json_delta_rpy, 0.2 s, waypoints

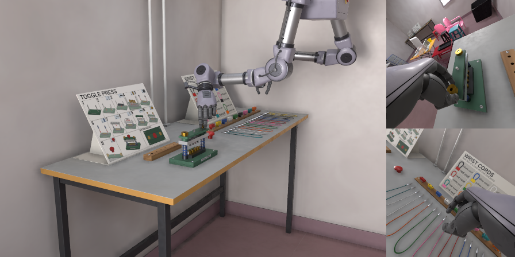R 353 -299 182, -4 13 -99, 96 26 0, 13, tips 15 27 125, 22 67 126, 5 43 74, -11 40 66, -27 38 59. L 366 367 132, 0 0 -100, 52 -85 0, 21, tips 15 -28 124, 22 -65 125, 5 -64 124, -11 -40 63, -27 -38 57. Base. Camera -412 1809 496, 48 -85 -23, -87 -49 0

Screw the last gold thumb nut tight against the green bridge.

{"right": {"position": {"x": -0.3, "y": 0.4, "z": -0.2}, "thumb": {"thumb_x": -0.1, "thumb_y": 0.1, "thumb_z": 0.0}, "index": {"index_x": 0.2, "index_y": 0.0, "index_z": 0.0}, "middle": {"middle_x": 0.0, "middle_y": 0.0, "middle_z": 0.1}, "ring": {"ring_x": -0.2, "ring_y": 0.0, "ring_z": 0.1}, "little": {"little_x": -0.3, "little_y": -0.1, "little_z": -0.5}}, "left": {"position": {"x": -0.6, "y": 0.9, "z": 0.1}, "rotation": {"roll": 0.0, "pitch": 0.0, "yaw": -24.5}, "grip": 0.07, "thumb": {"thumb_x": 0.0, "thumb_y": -9.0, "thumb_z": -2.0}, "index": {"index_x": 0.0, "index_y": 4.0, "index_z": -1.0}, "middle": {"middle_x": 0.0, "middle_y": 4.0, "middle_z": -1.0}, "ring": {"ring_x": 0.0, "ring_y": 0.0, "ring_z": -3.0}, "little": {"little_x": 0.0, "little_y": 0.0, "little_z": -1.2}}, "base": {"forward": -0.1, "left": 0.2, "turn_left": 0.0}}
